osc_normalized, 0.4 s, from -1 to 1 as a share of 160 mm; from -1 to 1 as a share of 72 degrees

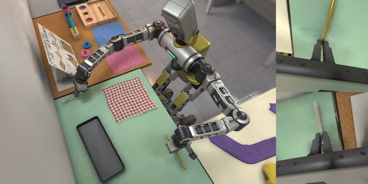R 703 -146 41, 47 -4 -88, -8 -100 0, 7. L 396 445 35, 0 0 -100, 99 -16 0, 7. Base. Camera 709 603 1022, -28 -48 -83, -85 53 -1

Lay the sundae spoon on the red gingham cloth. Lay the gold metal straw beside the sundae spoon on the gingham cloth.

[-0.346, 0.224, 0.179, 0.002, 0.000, 0.217, 1.00, 0.191, -0.239, 0.256, 0.002, 0.003, 0.004, 1.00, 0.000, 0.000, 0.000]
